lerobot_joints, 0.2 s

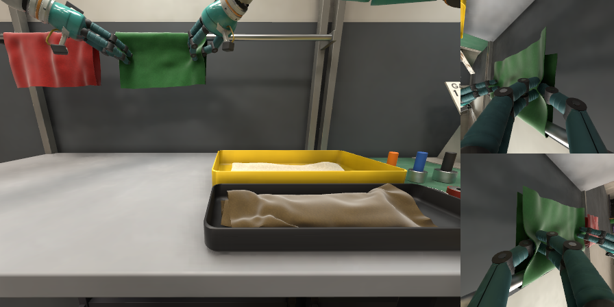R joints 114 37 -55 70 -109 45 107, 721 98 317, 65 65 -39, -71 71 0, 0, tips 0 -5 147, 12 6 148, -12 5 148. L joints 98 77 -48 64 -54 56 49, 717 309 307, 65 -65 -40, 71 70 0, 0, tips 0 10 147, 12 -4 148, -12 -4 148. Torso joints 412. Base. Head 0 13. Camera 193 0 134, 98 0 -22, 0 -100 0
{"right_j1.pos": 114.5, "right_j2.pos": 37.3, "right_j3.pos": -55.3, "right_j4.pos": 69.7, "right_j5.pos": -108.6, "right_j6.pos": 45.3, "right_j7.pos": 107.3, "right_grip.pos": 0, "right_thumb_x.pos": 0.0, "right_thumb_y.pos": -5.3, "right_thumb_z.pos": 147.1, "right_index_x.pos": 11.5, "right_index_y.pos": 5.5, "right_index_z.pos": 147.8, "right_middle_x.pos": -11.5, "right_middle_y.pos": 4.8, "right_middle_z.pos": 148.4, "left_j1.pos": 97.5, "left_j2.pos": 77.1, "left_j3.pos": -47.5, "left_j4.pos": 63.6, "left_j5.pos": -54.2, "left_j6.pos": 56.2, "left_j7.pos": 49.1, "left_grip.pos": 0, "left_thumb_x.pos": 0.0, "left_thumb_y.pos": 9.8, "left_thumb_z.pos": 146.9, "left_index_x.pos": 11.5, "left_index_y.pos": -3.9, "left_index_z.pos": 147.9, "left_middle_x.pos": -11.5, "left_middle_y.pos": -4.1, "left_middle_z.pos": 147.7, "t1.pos": 411.7, "forward.pos": 0.0, "left.pos": 0.0, "turn_left.pos": 0.0, "pan.pos": 0.1, "tilt.pos": 12.5}

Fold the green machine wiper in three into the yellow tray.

{"right_j1.pos": 114.3, "right_j2.pos": 38.5, "right_j3.pos": -55.3, "right_j4.pos": 73.0, "right_j5.pos": -110.0, "right_j6.pos": 46.2, "right_j7.pos": 110.2, "right_grip.pos": 0, "right_thumb_x.pos": 0.0, "right_thumb_y.pos": 16.7, "right_thumb_z.pos": 135.1, "right_index_x.pos": 11.5, "right_index_y.pos": -10.5, "right_index_z.pos": 139.8, "right_middle_x.pos": -11.5, "right_middle_y.pos": -13.2, "right_middle_z.pos": 139.4, "left_j1.pos": 96.6, "left_j2.pos": 79.2, "left_j3.pos": -47.1, "left_j4.pos": 66.9, "left_j5.pos": -53.8, "left_j6.pos": 55.4, "left_j7.pos": 50.6, "left_grip.pos": 0, "left_thumb_x.pos": 0.0, "left_thumb_y.pos": -9.2, "left_thumb_z.pos": 136.9, "left_index_x.pos": 11.5, "left_index_y.pos": 12.1, "left_index_z.pos": 139.9, "left_middle_x.pos": -11.5, "left_middle_y.pos": 11.0, "left_middle_z.pos": 139.7, "t1.pos": 411.7, "forward.pos": 0.1, "left.pos": 0.0, "turn_left.pos": 0.0, "pan.pos": 0.1, "tilt.pos": 12.7}
